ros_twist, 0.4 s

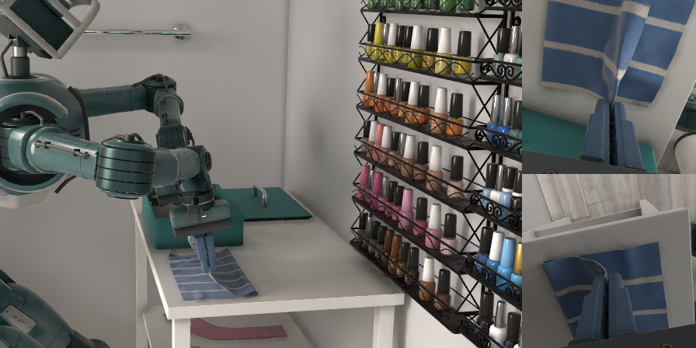R 382 -234 764, 16 0 -99, -99 -1 -16, 3. L 378 31 765, 17 -1 -99, -99 -1 -17, 3. Base. Camera 128 -1768 1273, 22 95 -20, 98 -22 2

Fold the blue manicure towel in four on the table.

right_twist: {linear: {x: -0.049, y: 0.000, z: -0.055}, angular: {x: 0.00, y: -0.09, z: 0.00}}
right_gripper: {position: 0.005}
left_twist: {linear: {x: -0.046, y: 0.001, z: -0.058}, angular: {x: 0.02, y: -0.09, z: 0.00}}
left_gripper: {position: 0.005}
cmd_vel: {linear: {x: 0.000, y: 0.000}, angular: {z: 0.000}}
